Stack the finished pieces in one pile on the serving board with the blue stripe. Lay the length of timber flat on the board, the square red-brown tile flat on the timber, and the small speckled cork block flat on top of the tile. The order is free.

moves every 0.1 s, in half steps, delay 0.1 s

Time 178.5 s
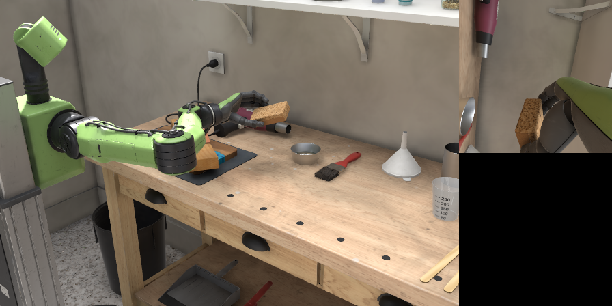C524 R514642630596529497515461591063t514513625i521597626m505585627r488586621e463623536

R435512559487464507500
R440516552487464508500t500522496
R443518549487464508500
R446516544486466510500
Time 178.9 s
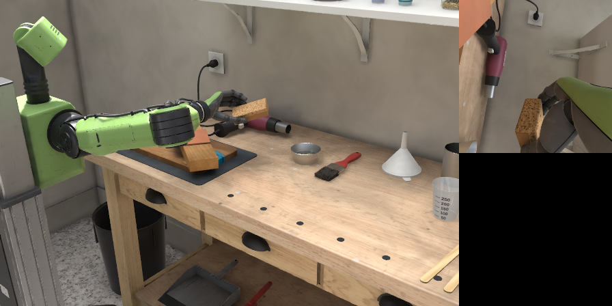C524 R502645641593534516495469595063t514513625i521597626m505585627r488586621e462612539

R450516539486466510500
R451516537486466510500
R454514532486466510500
R458512527487464508500
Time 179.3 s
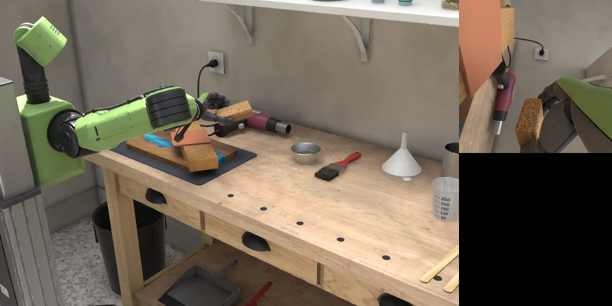C524 R489649652582544537469479593063t515513624i521597626m505585627r488586622e460601544

R462510522487464508500
R465508516487464508500
R467506513489464507500
R468502509492464506500
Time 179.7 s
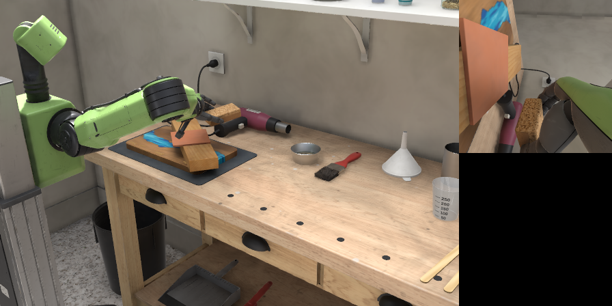C524 R481651656569552550449485585063t515513624i521597626m505585627r488586622e460599544

R470498503492464504500
R469498499492462504500
R470500495494462505500
R472500489495462503500t500522497m499479495
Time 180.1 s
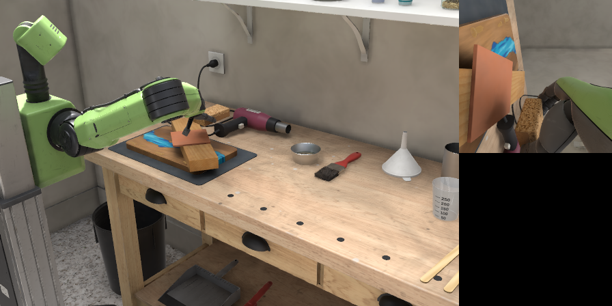C524 R474652657551558564428487569063t515513624i521597626m505585627r488586621e460599544

R471504485497462501500
R470506482497464501500
R471512480495466503500
R473516479493470502500
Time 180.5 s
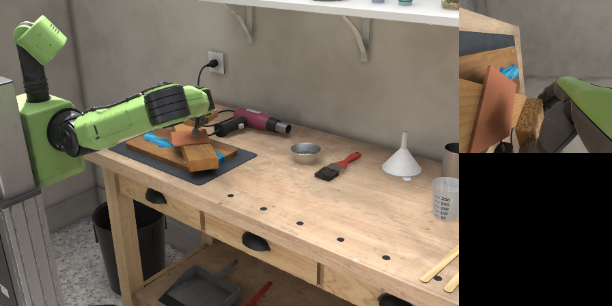C524 R466653654528561574411488544063t516513625i521597626m503585627r488586621e461603543

R478518483496476501500
R483516488496484501500
R490508493m501478495
Re498502499
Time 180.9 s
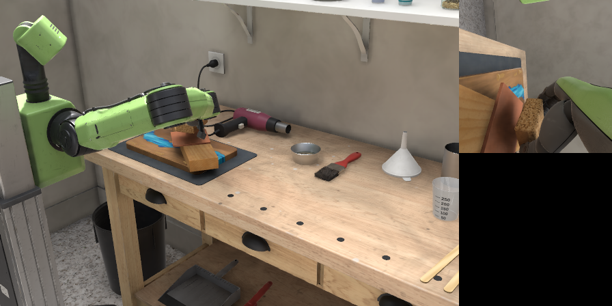C524 R461657651516564576405488529063t516513625i521597626m503585627r488586621e461603544

R500498500500500500500e500498500
hold
hold
Rt497522496m502478495
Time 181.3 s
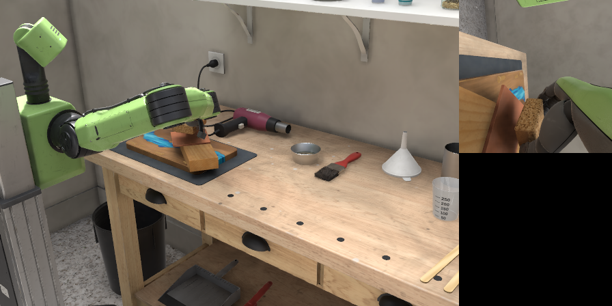C524 R461657651515564575405488529063t516513625i521597626m503585627r488586622e461603544

hold
R498502499
R497508501m501479495
R497514501
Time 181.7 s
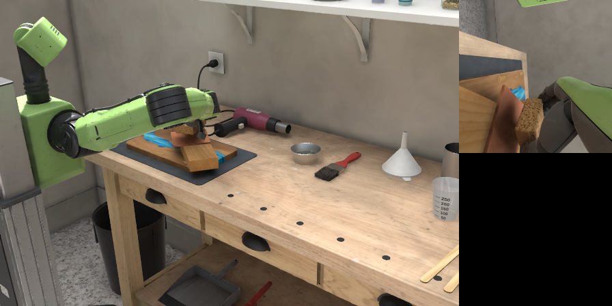C524 R461657651515564575405488529063t515513625i521597626m504585627r488586622e461604544

R498520499
R498522499e505510504
R500520500e511502506
R498518499
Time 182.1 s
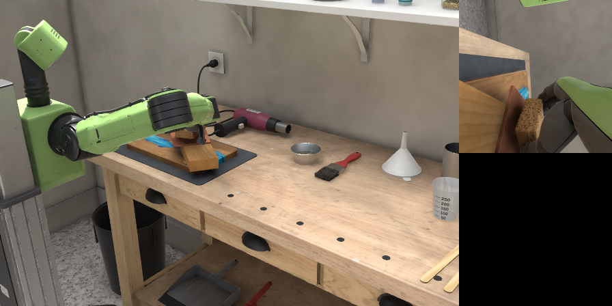C524 R460661651515564575405488529063t515513625i521597626m504585627r488586622e462606544

R498516499
R500508500t499511499m501489498
Rt499500500m500499500
Rt500499500i500502500m500501500r500502500
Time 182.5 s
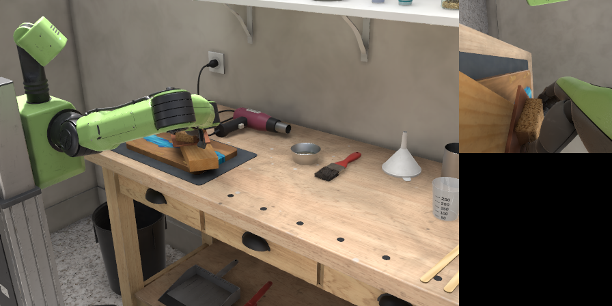C524 R460664651515564575405488529063t515513625i521597626m504585627r488586622e463606545

Rt500498500i500503500m500502500r500503500
Rt500497500i500504500m500503500r500505500
Rt500488499i500507498m500510499r500508500
Rt500483500i500510496m500514499r500511500
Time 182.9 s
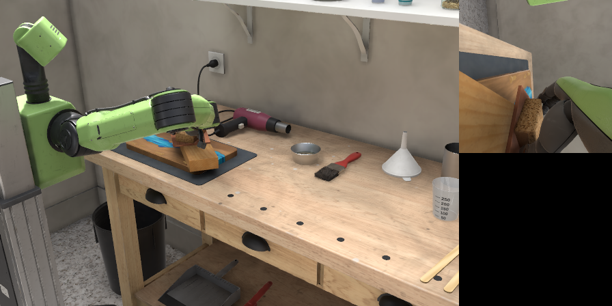C524 R460664651515564575405488529072t515509625i521602625m504589627r488590622e463606545

Ri500506497m500510499r500509500
Ri500504499
Rt500499500i501500500r500502500
Ri500498501
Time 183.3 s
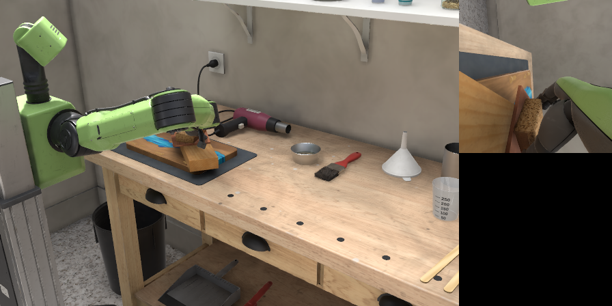C524 R460664651515564575405488529096t515493625i521606624m504601626r488600622e463606545

Ri500495502
Ri500495501
hold
hold
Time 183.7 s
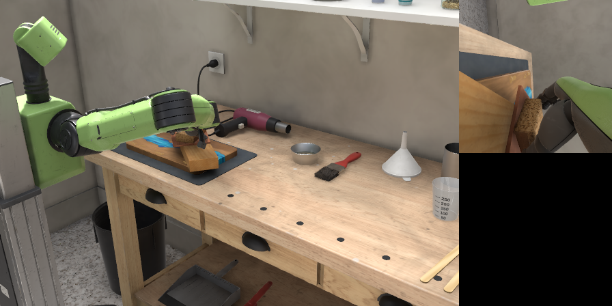C524 R460664651515564575405488529093t515493625i521601626m504601626r488601622e463606545

R500484500
R502466501t500495499i500505499m500505500r500506500
R505448497500498500500i500506499m500506500
R511438493500496500500
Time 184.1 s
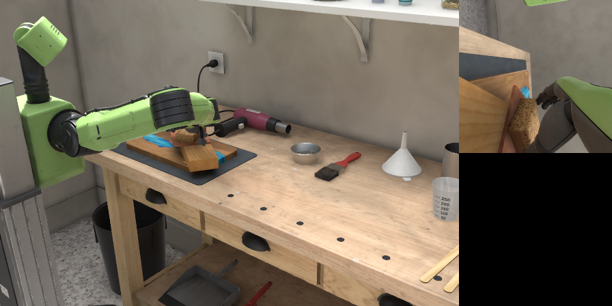C524 R461660651515564575405488529095t515492624i521602625m504602626r488602622e462605544

R520432483500492500500
R529434474500488500500t500499500
R536448465500486500500
R539464462498484499500
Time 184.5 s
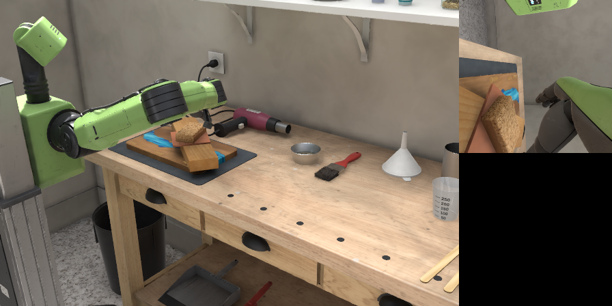C524 R466645646510564576403488523096t515488623i521605625m504606626r488607622e458600542

R541474456498482499500
R542480452500480500500
R541484450500480500500
R541488448500482500500
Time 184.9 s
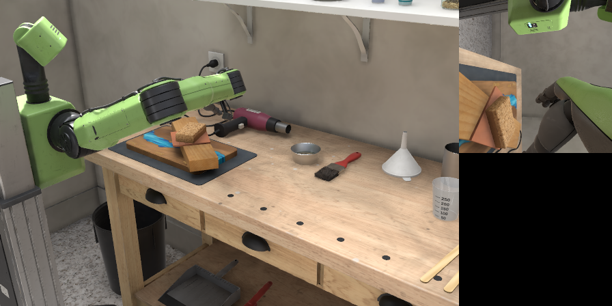C524 R474639636500564577401489509096t515488623i521605625m504607626r488607622e459601542

R536490453500486500500
R530490459500488500500
R523492467500492500500
R515496478500494500500
